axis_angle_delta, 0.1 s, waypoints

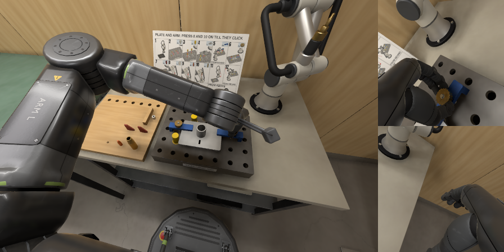R 349 -422 241, 0 0 -100, 99 -17 0, 96, tips 15 -12 123, 21 106 124, 4 106 125, -13 107 122, -28 104 102. L 448 -67 96, 3 -1 -100, -90 44 -3, 21, tips 19 -30 124, 23 -66 125, 6 -64 125, -10 -42 57, -22 -42 51. Base. Head 12 44. Camera 154 16 494, 58 15 -80, 20 -98 -4

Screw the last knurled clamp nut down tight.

right position: -0.1 0.0 0.0; rotation: -0.88 -0.45 0.11 0.1; thumb: 0.0 0.0 0.0
left position: -0.1 -0.1 0.0; rotation: -0.01 0.02 -1.00 26.9; gripper: 0.7; thumb: -0.7 -2.4 -0.9; index: -0.2 1.4 -0.4; middle: 0.0 1.1 -0.4; ring: -0.1 -0.1 -0.1; little: 0.1 0.1 0.0
base: 0.0 0.0 0.0
head: -0.6 -0.2
